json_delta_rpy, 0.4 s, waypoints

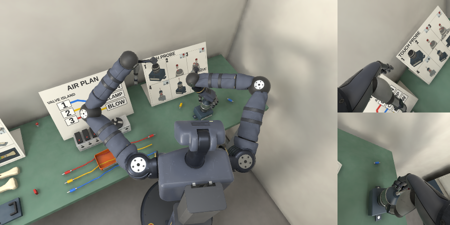R 459 -165 128, 0 0 -100, -18 -98 0, 49, tips 16 17 124, 21 81 125, 4 80 125, -13 76 122, -28 78 109. L 514 223 326, 0 0 -100, -100 0 0, 96, tips 15 12 123, 21 -106 124, 4 -106 125, -13 -107 122, -28 -104 102. Base. Camera -262 183 1170, 53 -10 -84, -10 -99 5

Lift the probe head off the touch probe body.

{"right": {"position": {"x": -1.1, "y": -0.7, "z": 0.1}, "rotation": {"roll": 0.1, "pitch": -0.3, "yaw": 49.2}, "grip": 0.35, "thumb": {"thumb_x": 0.0, "thumb_y": 21.7, "thumb_z": -4.0}, "index": {"index_x": -0.1, "index_y": -14.9, "index_z": -2.2}, "middle": {"middle_x": 0.0, "middle_y": -7.9, "middle_z": -1.1}, "ring": {"ring_x": 0.0, "ring_y": -2.3, "ring_z": 0.0}, "little": {"little_x": 0.0, "little_y": -2.2, "little_z": 0.0}}, "left": {"position": {"x": -0.1, "y": -1.1, "z": 0.3}, "rotation": {"roll": 0.1, "pitch": 0.0, "yaw": 0.0}}}
